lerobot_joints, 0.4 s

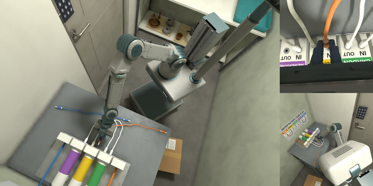R joints 13 50 32 103 22 -7 -56, 689 176 54, 56 37 -74, -56 83 -1, 12. Torso joints 523. Base. Camera 598 305 1004, -27 -26 -93, -85 52 10
{"j1.pos": 12.9, "j2.pos": 49.9, "j3.pos": 31.9, "j4.pos": 103.2, "j5.pos": 21.8, "j6.pos": -6.8, "j7.pos": -56.1, "grip.pos": 11, "t1.pos": 522.8, "forward.pos": 0.0, "left.pos": 0.0, "turn_left.pos": 0.0}

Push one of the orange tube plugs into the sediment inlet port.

{"j1.pos": 12.5, "j2.pos": 51.6, "j3.pos": 32.1, "j4.pos": 101.3, "j5.pos": 21.1, "j6.pos": -6.3, "j7.pos": -56.6, "grip.pos": 0, "t1.pos": 522.9, "forward.pos": -0.1, "left.pos": 0.0, "turn_left.pos": 0.0}
